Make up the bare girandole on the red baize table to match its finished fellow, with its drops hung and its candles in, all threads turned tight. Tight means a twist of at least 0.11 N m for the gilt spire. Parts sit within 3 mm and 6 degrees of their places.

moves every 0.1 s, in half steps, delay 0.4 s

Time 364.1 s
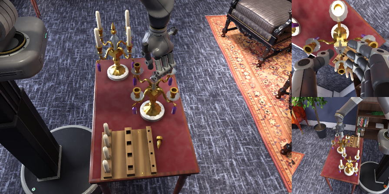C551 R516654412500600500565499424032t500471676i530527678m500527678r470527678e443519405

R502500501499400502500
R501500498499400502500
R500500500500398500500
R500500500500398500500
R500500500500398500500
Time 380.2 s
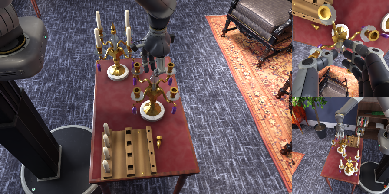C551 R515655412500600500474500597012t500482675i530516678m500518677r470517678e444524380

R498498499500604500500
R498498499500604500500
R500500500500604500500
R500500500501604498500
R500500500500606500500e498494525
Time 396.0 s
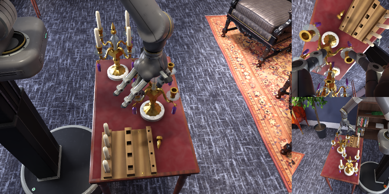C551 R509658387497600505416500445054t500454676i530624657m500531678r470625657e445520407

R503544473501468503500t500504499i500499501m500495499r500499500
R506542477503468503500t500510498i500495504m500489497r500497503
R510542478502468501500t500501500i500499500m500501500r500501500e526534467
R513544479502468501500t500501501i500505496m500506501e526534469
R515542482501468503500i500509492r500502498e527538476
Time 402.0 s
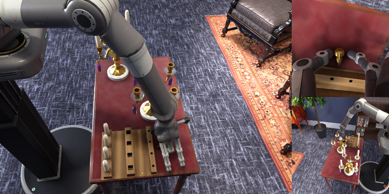C551 R531724365515599500525496403037t500468676i530622660m500529678r470624657e472571375

R494504498505502468500
R494506498505500466500
R494506500505500466500
R494506498507502468500
R498506499505502480500
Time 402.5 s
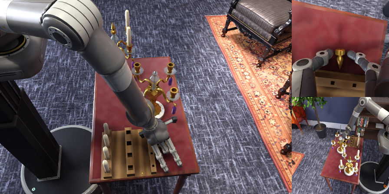C551 R530724365544590504522494403037t500468676i530622660m500529678r470624657e464569358

hold
R499504502501500498500
hold
R500502500
Rt500504500i500503497m500497500
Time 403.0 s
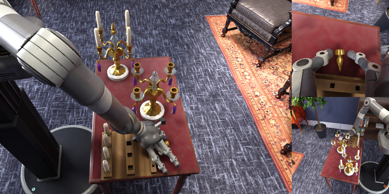C551 R529724365564577507519493402037t500469676i530622660m500529678r470624657e453580340

R502504501m500496500
R502506501t500508500m500492500
Rt500511500m500489500
Rt500503499i500503497m500497499r500499501
Rt500506498i500500499m500492497r500496504
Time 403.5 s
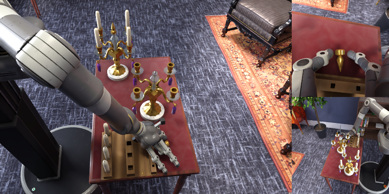C551 R529724365565576507519493402034t500470676i530621660m500528678r470624657e453580339

Rt500507497i500496503m500489495r500493506
Ri500494505m500490497r500492506
Ri500494504r500492506
Ri500496503r500492506
Ri500496502r500492505
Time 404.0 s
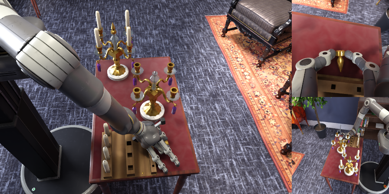C551 R529725365565576508519493402021t500476675i530618663m500520677r470623658e453581339

R499502497i500495503r500492505
R499492497r500492505
R499480497497498501500t500507498i500494504r500492505
R504468495494494500500t500504499i500494503m500495498r500492505
R508464490488488498500t500502500i500498501m500497500r500494503
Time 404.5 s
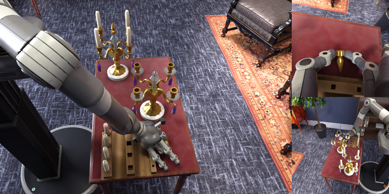C551 R529725365565576508519493402020t500477675i530609669m500520677r470610668e453581339

R513466486478476497500t500503500i500502499m500496499r500499500
R515474480465462497500t500504499i500500499m500494498
R517482474453450496500t500505498m500493497r500499500
R519488475442440495500t500506498i500498501m500492497r500497502
R519490475435432493500i500494503m500491497r500496502
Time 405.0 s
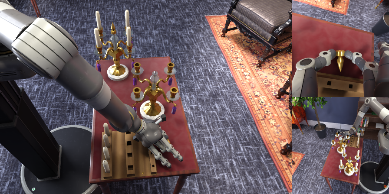C551 R530718363565576507526486404021t500477675i530602673m500521678r470599674e453575341

R520492473432426489500t500507498m500490497r500496502
R517496476430422489500i500495502
R514500477425418489500i500497501
R512504483425416489500e541520565
R508510488428416488500e538532557
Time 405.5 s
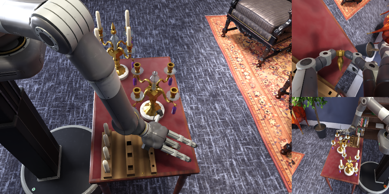C551 R536713356567574504566443452020t500477675i530600674m500520677r470597675e460567353

R505516491431418487500e532538549
R503520492434422488500e529542546
R502518494438424489500
R503518499442426491500
R501516498448434493500
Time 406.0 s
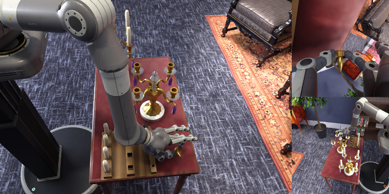C551 R539715352571570511555436554019t500477675i530595676m500520677r470595676e470572369

R501514498454444493500
R501512498464456494500
R500510500473468497500
R500506500485484499500
hold
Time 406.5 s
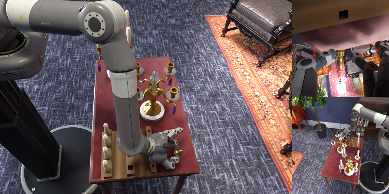C551 R540720351566572520493479597019t500477675i530595676m500520678r470595676e476582380

R500500500500500500500
hold
R498500499501500498500
R495500496504500493500
R492502493510500489500
R490504492513502486500
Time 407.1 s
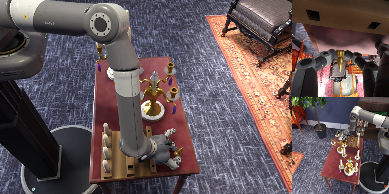C551 R540722351564574522472495596019t500478675i530595676m500520678r470595676e478587385

R491504495513502486500
R497504497510500491500
R504506501
R507508504
R509508505
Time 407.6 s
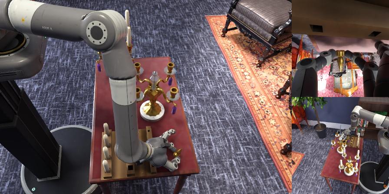C551 R538722350569568526473491596019t500478675i530595676m500520678r470595676e477589378

R508504503
R506504502t500505498i500499501m500491497r500499501
R504504501498500499500t500506498m500490496
Rt500507498i500498501m500489496
hold
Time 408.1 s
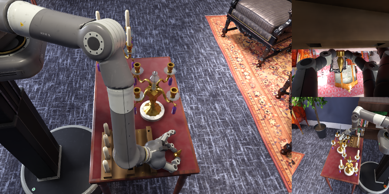C551 R539724350572564529472488595019t500478675i530595676m500520678r470595676e475592374

hold
R500500500500500500500
hold
hold
hold
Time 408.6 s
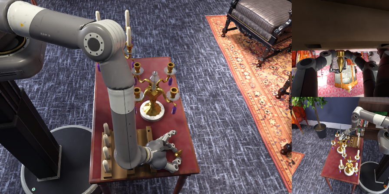C551 R540724350571564529472488595019t500477675i530596675m500520677r470595677e475593374

Rt500505498m500492497
Rt500502499i500499500m500497499
Rt500499500i500501500m500501500
Rt500498500i500501500m500502500
Rt500497500i500500501m500503500
Rt500496500i500499500m500504500
Rt500491500i500512493m500508500r500514493
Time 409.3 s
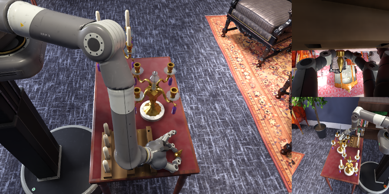C551 R540724350571564530472488595020t500477675i530596676m500520677r470594677e475593374

Ri500516491m500508500r500517491
Ri500527482r500517490
Ri500518487r500514490
Ri500511491r500512491
Ri500504496r500511491
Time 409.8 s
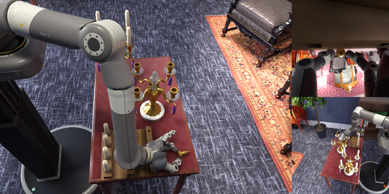C551 R540724350571564529472488595030t500472676i530598675m500526678r470597676e475593374

Ri500502498
Rr500504496
hold
hold
R502494501496500507500
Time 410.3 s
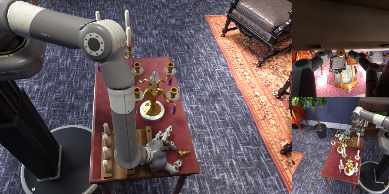C551 R540724350571564529472488595041t500467676i530623658m500531678r470620661e475593374

R503490503490500516500
R505488504487498525500
R507488504485498531500
R511488504485498533500
R511492504484498535500
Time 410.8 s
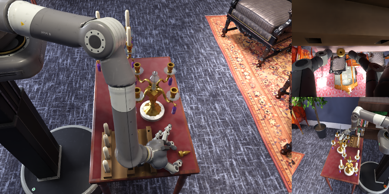C551 R540723350569567528472489595041t500467676i530624657m500531678r470624657e476592376

R515494505482498534500
R521498507482498534500t500501500m500499500
R523502508482498534500t500502500i500499501m500496500r500499501
R521502507482500534500t500501500i500501500m500499500r500501500
R518504508483500532500t500502500i500500501m500497500r500499501
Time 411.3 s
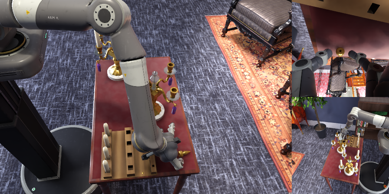C551 R542721351546587518472495596042t500467676i530624657m500531678r470624657e479585392

R514506507485498531500t500500501i500501499m500501500r500501500
R509506503487498525500
R506504500490500518500i500501499
R502502501495500509500i500502498
Rt500500499i500503497
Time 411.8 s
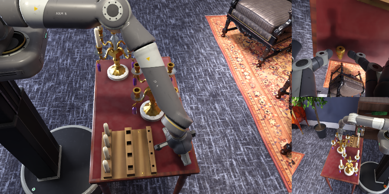C551 R546722353518598504471501596037t500468676i530625657m500529678r470624657e481592407

Ri500504497
hold
Ri500503497
R500502500
R500504500t500503500m500497500
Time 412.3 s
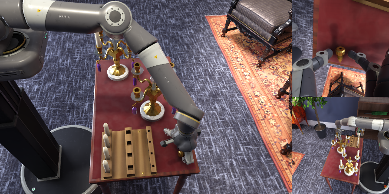C551 R547723353506600499470503595039t500468676i530621660m500530678r470625657e481600409

R500504500500498500500t500504500m500496500
R500504500
R500504500t500504500m500496500
Rt500502500i500499501r500498501
Ri500500501m500499500r500499500
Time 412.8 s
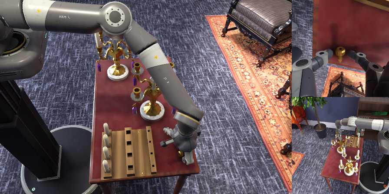C551 R547724353507600499470503595037t500469675i530625657m500529678r470625657e481600409

Rt500501500i500499501m500497500r500499501
Ri500500499m500498500r500502499
Rt500510500m500491500
Rt500502500i500501499m500497499r500499501
Ri500504496m500499500r500499501
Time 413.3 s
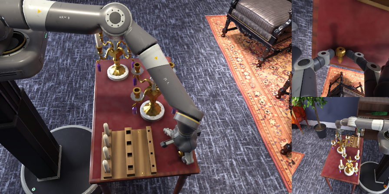C551 R547724353507600499469503595029t500473675i530625657m500525678r470623657e481601409

Rt500500499i500504496m500497499
Rt500504499i500501499m500492498r500497503
Rt500506498i500496503m500491497r500492507
Ri500494505r500491507
Ri500493505r500491507
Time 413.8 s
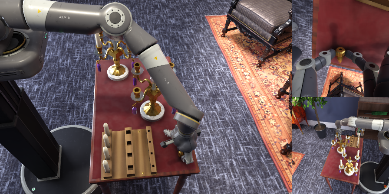C551 R547724353507600499469503595023t500475676i530620661m500521678r470624657e481601409

Ri500496503r500492506
Rt500505499i500496502r500492505
Ri500496503r500492505
R500498500r500493504
R500486500i500495503r500492504
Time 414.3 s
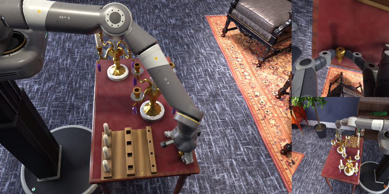C551 R547724353507600499469503595020t500476675i530612668m500520677r470614665e481601409

R500472500499496502500i500499500r500492504
R500460500499474502500
R498454499499448502500r500493503
R496454499499424504500
R497456497498408506500
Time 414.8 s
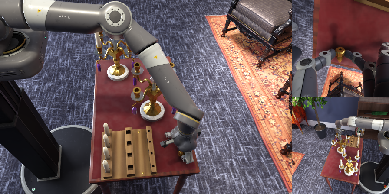C551 R547722353506600499469503595020t500476675i530605672m500520677r470603672e481600409

R495460496496402505500
R492464497497404503500
R487468500497404503500e496458492
R484472499495404502500e492436474
R478482501496406501500e488426460
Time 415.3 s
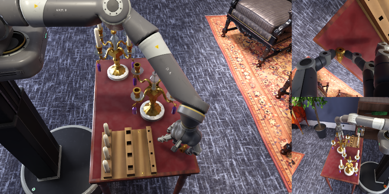C551 R547710353504600500418503556020t500476675i530602674m500520677r470595676e481591409

R477494505496412501500e485436463
R475504506496416501500
R473510504496416499500
R473512499496418499500
R470512494496418499500
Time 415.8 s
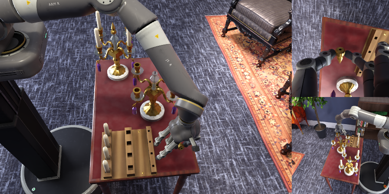C551 R542704353503600498405502468020t500476675i530601674m500520677r470595676e479577404

R471514492499420497500
R472514490499426497500
R472512490499432497500
R470512488499444497500
R465514484499458497500
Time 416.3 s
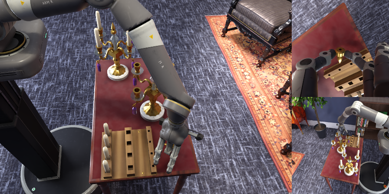C551 R535707353506600498457500410020t500476675i530601674m500520677r470595676e477568398

R465514484500476500500
R474512485
R484514492501500498500
R492516497501502496500
R496518499
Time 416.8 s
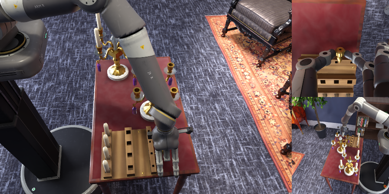C551 R526711349509600500510499400020t500476675i530601674m500520677r470595676e474564387

R498518499
R497518501
R497518501
R498516499
R496516499
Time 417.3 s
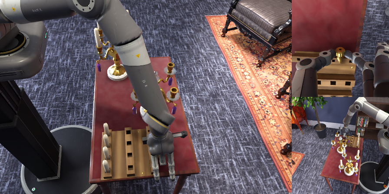C551 R523715347510599501510500401020t500476675i530601674m500520677r470595676e473565382

R496516501
R496514501
R496512499
R496510499
R496508501
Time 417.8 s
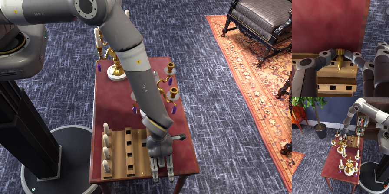C551 R522720347510599501510500401020t500476676i530601674m500519677r470595676e474568381

R496508501
hold
R498504499
hold
hold
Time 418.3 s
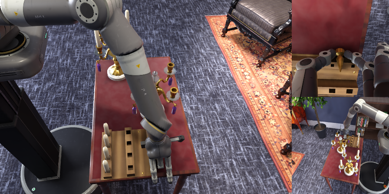C551 R522723347510599501510500401020t500476676i530601674m500519677r470595676e474571380

R506498500501500504500
R515494501498500512500
R527490503497500520500
R536488506497500528500
R539490503497500533500
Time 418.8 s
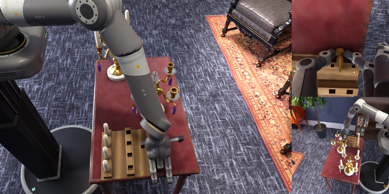C551 R522724347510600501510500401019t500476676i530601674m500519677r470595676e474571380

R537496502497498533500
R527502501497498528500
R520504503497500527500
R514506503498500525500
R508510501497500520500t500506498m500494499
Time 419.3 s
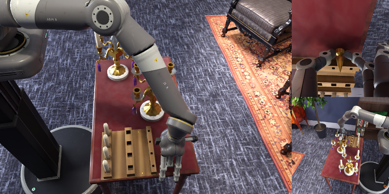C551 R529721348486599499510501401020t500476676i530601674m500519677r470595676e479584390

R503508499498500512500
R498502499500500506500
Rm500492497
hold
hold
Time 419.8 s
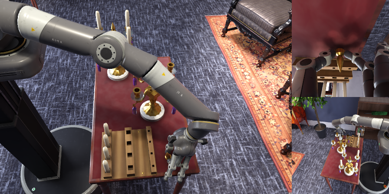C551 R533723348464593496510499401020t500477675i530601674m500520678r470595676e478610385

R503504499
R501506498501500504500
R495506496500500506500e471580467
Re481550483
hold
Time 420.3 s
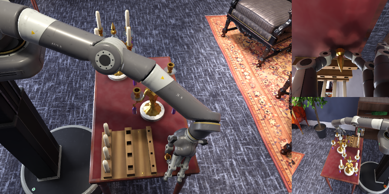C551 R533723348463593496510500401019t500477675i530601674m500520678r470595676e476614384

hold
hold
hold
hold
Re496512494
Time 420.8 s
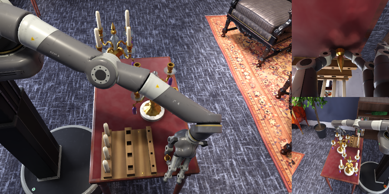C551 R533724348460592496510500401019t500477675i530601674m500520678r470595676e472626379

R500500500
R498504499
R500504500e502504501
R500504500e502506501
R500502500
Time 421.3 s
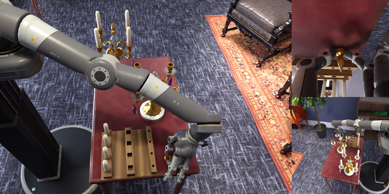C551 R533724348460592496510500401019t500477675i530601674m500520678r470595676e471627379

hold
hold
Rt500503499i500504498m500495499
Rt500501500i500501500m500499500
Rt500499500m500501500
Rt500497500m500502500
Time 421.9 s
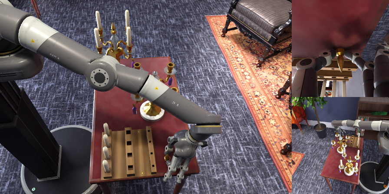C551 R532725348460592496510500401019t500477675i530601674m500520678r470595676e471629378

Rt500496500m500503500
Rt500492500i500505497m500507500r500506497
Rt500487501i500509495m500512500r500517491
R500502500t500486501i500513491m500513500r500520489
Rt500488501i500517488m500511500r500519488
